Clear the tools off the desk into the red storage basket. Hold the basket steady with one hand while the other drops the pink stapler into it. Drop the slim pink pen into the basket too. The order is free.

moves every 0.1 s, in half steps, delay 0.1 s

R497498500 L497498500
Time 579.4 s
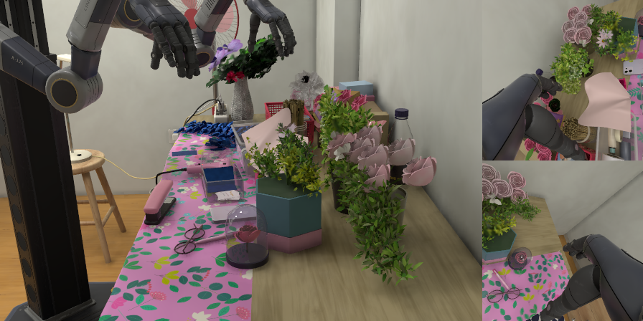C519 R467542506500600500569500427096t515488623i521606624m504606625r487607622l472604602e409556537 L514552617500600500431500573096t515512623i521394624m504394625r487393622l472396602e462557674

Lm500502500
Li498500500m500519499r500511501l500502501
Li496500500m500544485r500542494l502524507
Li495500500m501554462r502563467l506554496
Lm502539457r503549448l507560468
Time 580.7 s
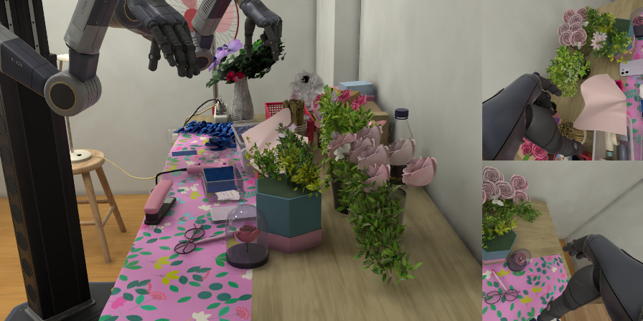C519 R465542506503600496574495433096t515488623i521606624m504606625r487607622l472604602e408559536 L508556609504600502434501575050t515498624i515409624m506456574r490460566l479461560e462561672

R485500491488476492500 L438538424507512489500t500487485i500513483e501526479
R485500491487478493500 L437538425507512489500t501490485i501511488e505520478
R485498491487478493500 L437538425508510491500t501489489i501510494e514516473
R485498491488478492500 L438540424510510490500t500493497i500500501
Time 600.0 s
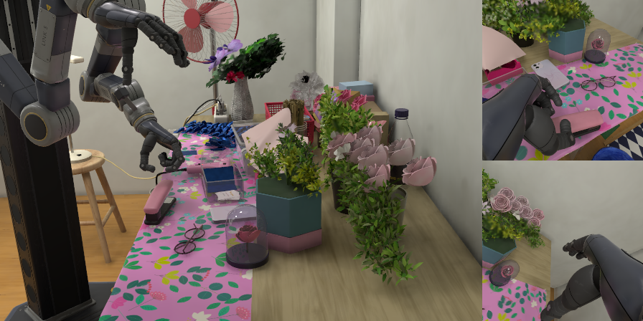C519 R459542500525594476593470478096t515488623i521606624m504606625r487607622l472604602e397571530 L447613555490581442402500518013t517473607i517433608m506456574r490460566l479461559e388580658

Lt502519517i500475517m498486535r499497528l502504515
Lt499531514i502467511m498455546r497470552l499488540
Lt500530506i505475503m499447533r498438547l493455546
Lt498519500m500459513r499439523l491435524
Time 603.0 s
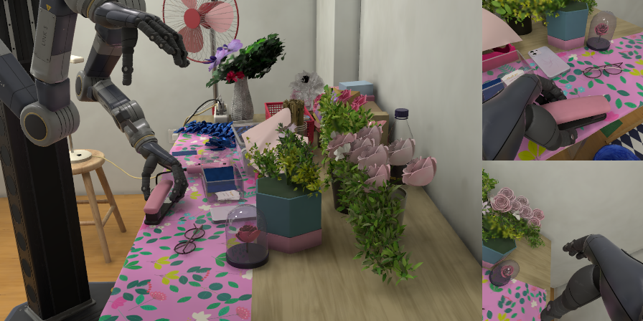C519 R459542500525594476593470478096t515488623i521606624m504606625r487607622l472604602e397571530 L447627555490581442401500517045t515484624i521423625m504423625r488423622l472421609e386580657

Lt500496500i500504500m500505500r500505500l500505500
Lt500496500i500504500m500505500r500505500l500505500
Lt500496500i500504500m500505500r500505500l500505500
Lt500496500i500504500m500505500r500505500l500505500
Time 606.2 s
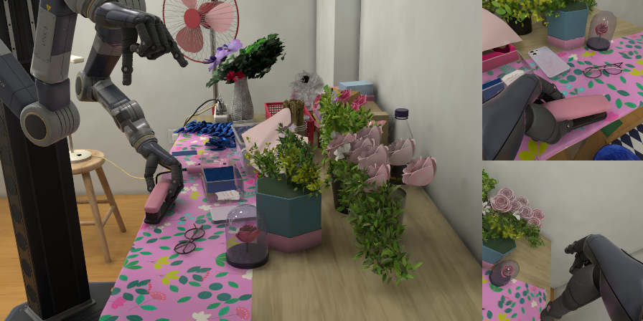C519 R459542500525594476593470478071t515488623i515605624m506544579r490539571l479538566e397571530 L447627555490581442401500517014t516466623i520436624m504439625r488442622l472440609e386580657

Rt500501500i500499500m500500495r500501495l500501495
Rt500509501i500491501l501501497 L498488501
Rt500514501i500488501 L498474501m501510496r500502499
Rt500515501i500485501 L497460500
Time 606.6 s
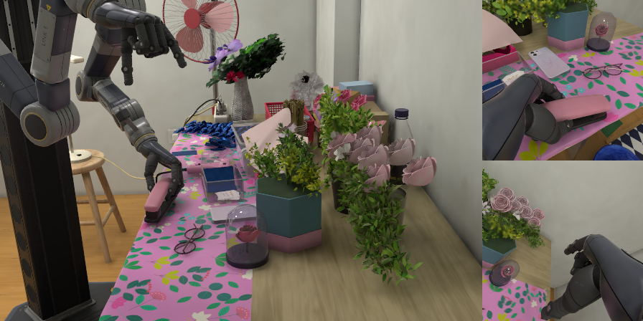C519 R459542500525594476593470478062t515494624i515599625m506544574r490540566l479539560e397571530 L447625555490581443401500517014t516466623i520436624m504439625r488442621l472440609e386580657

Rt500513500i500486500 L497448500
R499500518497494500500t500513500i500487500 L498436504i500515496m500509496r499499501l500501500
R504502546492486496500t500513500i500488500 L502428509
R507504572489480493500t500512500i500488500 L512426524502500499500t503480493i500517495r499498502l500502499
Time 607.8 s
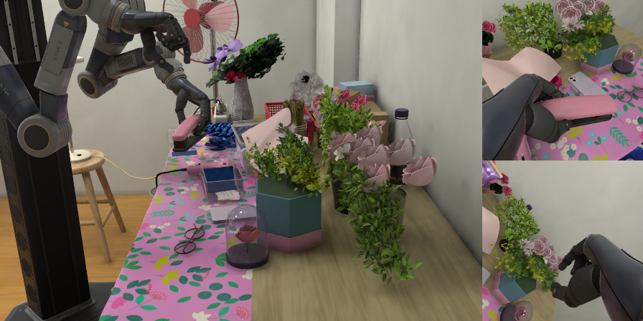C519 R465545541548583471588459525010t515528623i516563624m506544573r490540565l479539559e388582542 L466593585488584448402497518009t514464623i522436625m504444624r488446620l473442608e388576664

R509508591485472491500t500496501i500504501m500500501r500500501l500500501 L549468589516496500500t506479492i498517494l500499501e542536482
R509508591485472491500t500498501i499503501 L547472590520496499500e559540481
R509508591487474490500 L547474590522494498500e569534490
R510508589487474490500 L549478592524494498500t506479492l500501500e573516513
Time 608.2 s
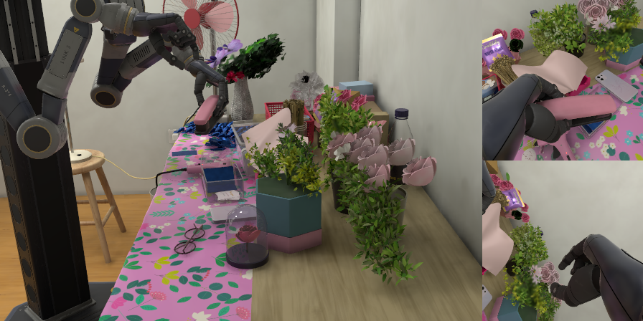C519 R469547561559576473577458547014t515526624i515567626m506544574r490540566l479539559e385584546 L477587605490591459401496516009t514464623i521436625m504444624r488447619l473441609e396582660

R510506589485472491500 L550480591527492499500e570490541
R513508590485472491500 L552482589529492497500e560470562
R518512589487474490500 L553484591530492496500i499518494r499496503l500501500
R525512585488476492500 L555486590530492496500
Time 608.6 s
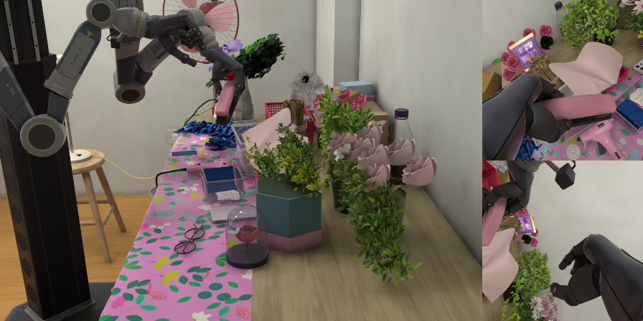C519 R473549583569569478561460568014t515526625i515567626m506544574r490540566l478539559e385585549 L490583628493598481401495510009t515464623i521436625m504444624r488447619l473442609e413579672

R530514581488476492500 L556490586530492496500
R534516578488476492500 L558492584529492497500t506479492i499518493m500506498r500498501l500501500
R540518575489476493500 L558494584527492496500
R546518573491478492500 L561498585527492496500e529476520
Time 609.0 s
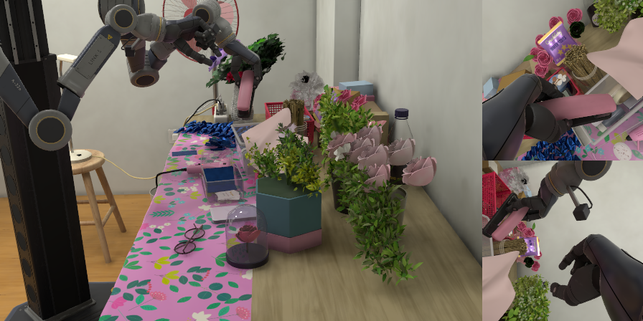C519 R481552599575564484548464580014t515526625i515567626m506544574r490540566l478539559e388583551 L502582645495600499400495504009t515464623i521436625m504444625r488448619l472443609e420572680

R549520571491480492500e525478518 L561500585527492496500i499519493r499496502e535494502
R553522565491482492500 L561500582525494495500e536498499
R556522563492482493500 L561502582523494497500e537502495
R555520561492482493500 L561502582522494498500e536496499
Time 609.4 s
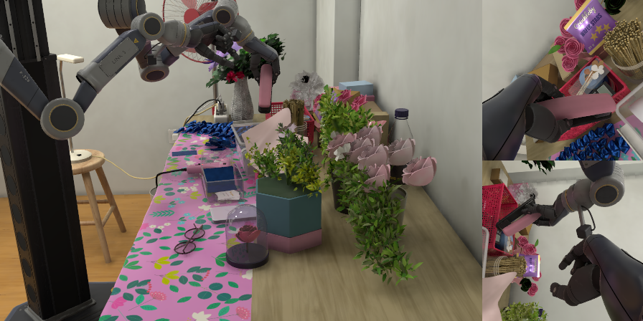C519 R493557614580559491534468588014t515526625i515567626m506544574r490540566l478539559e394578554 L516582664497598518400497498009t515464623i521436625m504444625r488448619l473443609e427568682

R552520558492484493500 L561502579519494498500e534488504
R546518550493486495500 L552500571517494496500e535496495
R537512542495488497500 L542500558515496496500e528500493
R521506526497492497500 L526500535509498498500e519496498
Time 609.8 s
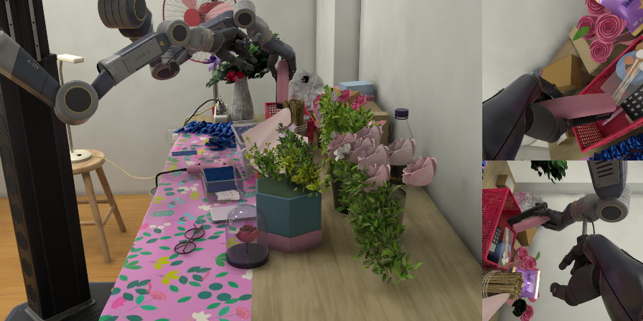C519 R506562628583556497522473594014t515526625i515567626m506544574r490540566l478539559e403568559 L530583682497595532400499494009t515464623i521436625m504444625r488448619l473443609e437567681

R506500508 L509496514
R497498500 L498496501
hold
hold
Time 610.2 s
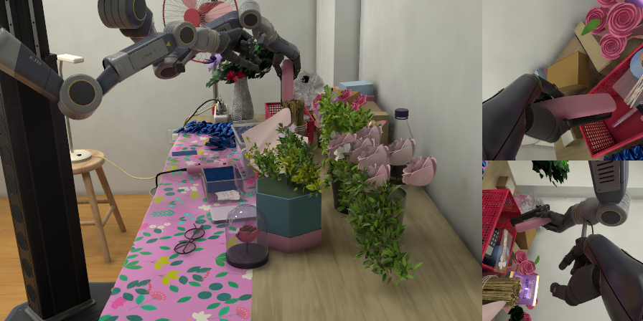C519 R507562629583555498520473594014t515526625i515567626m506544574r490540566l478539559e404566559 L532583684497594534400500493009t515464623i521436625m504444625r488448619l473443609e438566681

hold
Lt506479492r499495503
R497498500 L496498498
hold
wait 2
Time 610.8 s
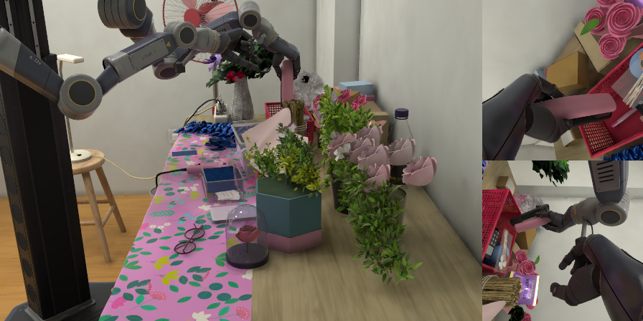C519 R507562629583555498520473594014t515526625i515567626m506544574r490540566l478539559e404566559 L532583684497594534400500493009t515464623i521436625m504444625r488448620l472443609e438566681

R497500500
R497504500
R497510500e501510502 Le505506503
R497516500e501518502 Le508510507
R497520500e501522502 L497494500e509510508
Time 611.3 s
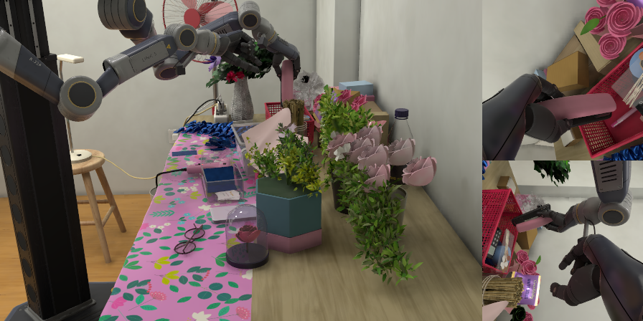C519 R507564629583555498520473594014t515526625i515567626m506544574r490540566l478539559e404567559 L531584684497594534400500493009t515464623i521436625m504444625r488448620l472443609e438567681

R496522501e501524502 Le512510508
R494528499e501530502 Le512514508
R496534498e501534502 Le513516510
R497536500e501536502 Le513516510
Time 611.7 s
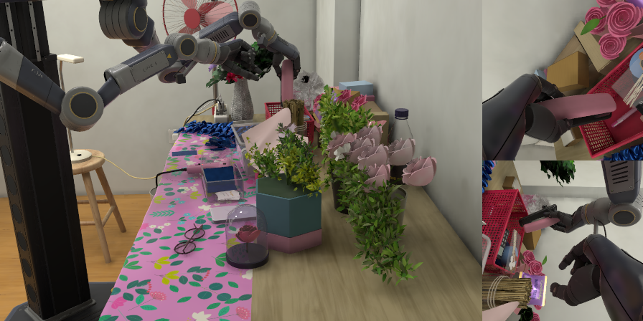C519 R507570629583555498520473594014t515526625i515567626m506544574r490540566l478539559e404574559 L532583684497594534400500493009t515464623i521436625m504444625r488448620l472443609e440570683

R497538500e501536502 Le514516511
R497538500e501538502 Le515516509
R497540500e501538502 Lt507480492i499520492m501506497r499494503e515516509
R497540500e501538502 Le516518507
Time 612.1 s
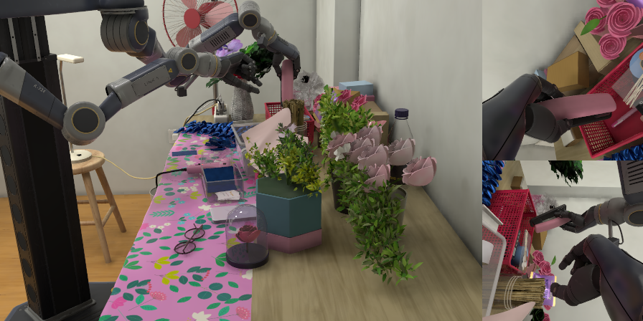C519 R507580629583555498520473594014t515526625i515567626m506544574r490540566l478539559e404584559 L532583684497594534400500493009t515464623i521436625m504444625r488448620l472443609e443574686

R497540500e501540502 Le522528498
R497538500e501540502 Le528538490
R497536500e503538503 Le533542486
R497532500e503536503 Le531540485
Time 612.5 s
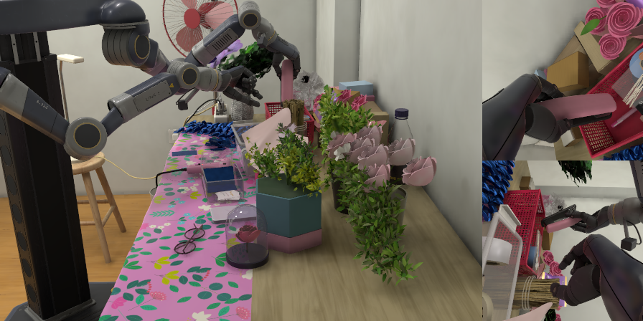C519 R507589629583555498520473594014t515526625i515567626m506544574r490540566l478539559e404593559 L532583684498594534400500493009t515464623i521436625m504444625r488448620l472443609e449582684

R496528501e501530502 Le530534486
R496524501e501524502 L497498500e527528486
R497520500e501520502 Le523524487
R497516500e501516502 L497498500e517520489
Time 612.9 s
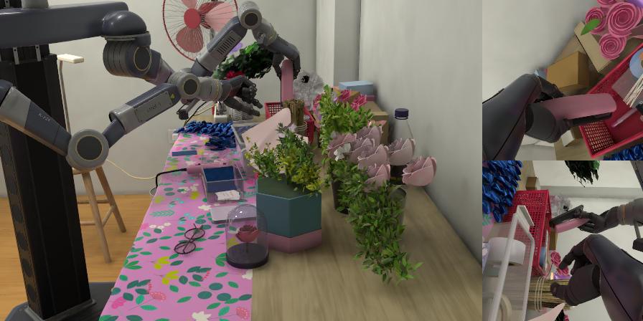C519 R507595629583555498520473594014t515526625i515567626m506544574r490540566l478539559e404598559 L532583684497594534400500493009t515464623i521436625m504444625r488448620l472443609e453587682

R497510500e501510502 Le511514491
R497504500 Lr498493504
hold
hold
R519508511
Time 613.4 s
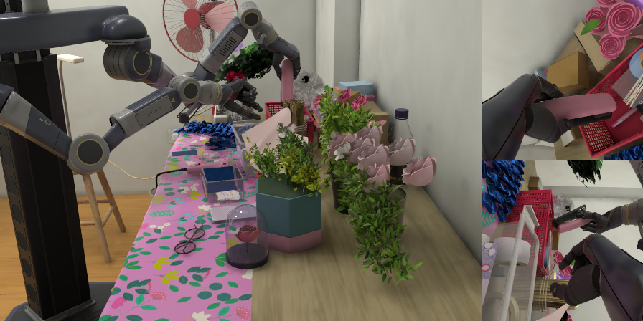C519 R507597629583555498520473594014t515526625i515567626m506544574r490540566l478539559e404601559 L532583684497594534400500493009t515464623i521436625m504444625r488448620l472443609e456590680

R542516523499500498500
R550518529499498498500
R547516526
R540512521
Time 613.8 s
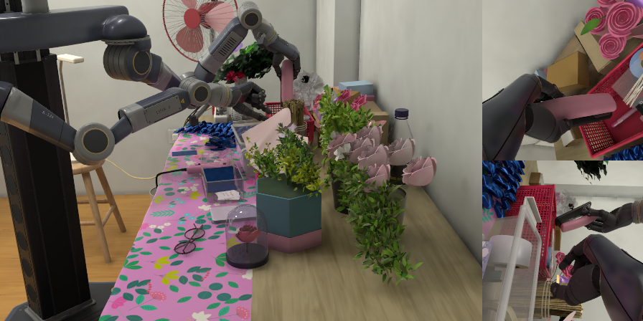C519 R515600633583555498520474594014t515526625i515567626m506544574r490540566l478539559e408594564 L532583684497594534400500493009t515464623i521436625m504444625r488448620l472443609e456590680

R534512519
R523516512
R511522507 Li499520492r498491504l501500500
R503522503
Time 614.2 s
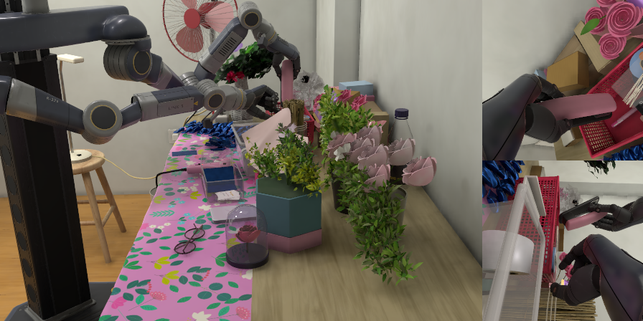C519 R523604637584555498519474594014t515526625i515567626m506544574r490540566l478539559e411583572 L532584684497594534400500493009t515464623i521436625m504444625r488448620l472443609e456590680

R498518501
R494508499
hold
hold
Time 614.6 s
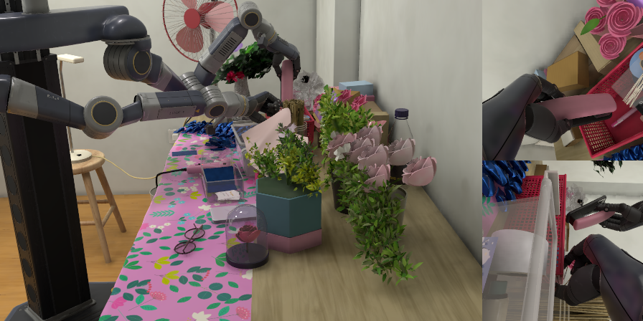C519 R524608638584555498519473594014t515526625i515567626m506544574r490540566l478539559e411583574 L532584684497594534400500493009t515464623i521436625m504444625r488448620l473443609e456590680

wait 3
Rt500507500i501493500
hold
Rt500507500i501493500
Rt500506500i501493500
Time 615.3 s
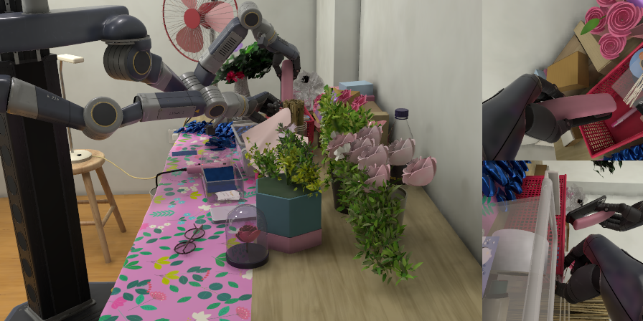C519 R524608637584555498519473594006t515531625i516562626m506544574r490540566l478539559e411583573 L532583684497594534400500493009t515464623i521436625m504444625r488448620l473443609e456590680

Rt500506500i501493500
Rt500506499i501493499
Rt500502499i500496499
R496498501t501508497i501492497m500500499r500500499l500500499 Lt508480493i498521492l501501499
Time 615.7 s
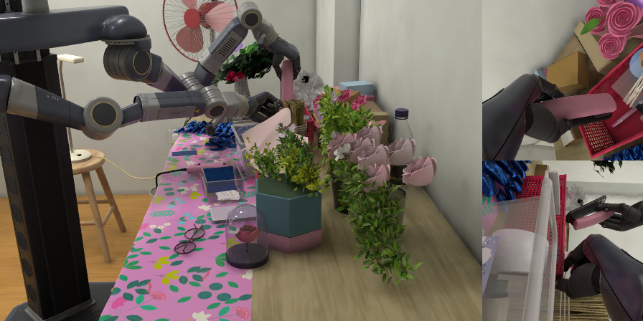C519 R524608637584555498519473594000t515537625i517554626m506544574r490540566l478539559e411583573 L532583684497594534400500493009t515464623i521436625m504444625r488448620l473443609e456590680

Rt502517493i503484493m500500497r500500497l501500497
Rt503524490i504478489
Rm500500497r500500497l501501497 Lt508480492i500521492r498489505
Rt502515495i500486494m500500497r500500497
